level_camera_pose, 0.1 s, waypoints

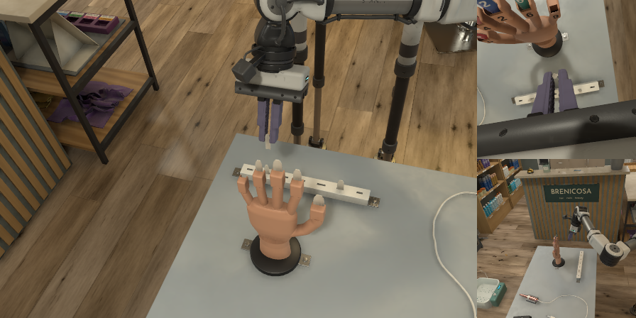R -8 549 527, -12 93 -35, -94 1 35, 8. Camera 780, -8 75 65, 99 11 0
R498637382488593465406501535008

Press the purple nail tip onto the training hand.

R491630369487594468406499535000
